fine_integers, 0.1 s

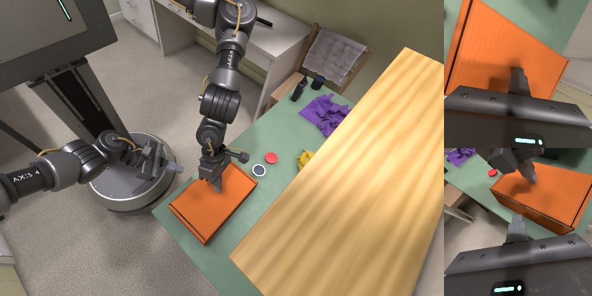R 502 66 114, 58 55 -60, 68 -73 0, 0. L 630 114 99, 36 -22 -91, 19 -93 30, 0. Base. Camera 767 -67 720, -31 41 -86, 73 68 6
50214,6576,11425,-23688,-9378,-11853,0,63045,11380,9874,28072,3583,4933,0,0,0,0

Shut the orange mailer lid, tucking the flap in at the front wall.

50257,6602,11395,-23685,-9376,-11844,39,63095,11478,9444,28093,3604,4948,0,20,0,1
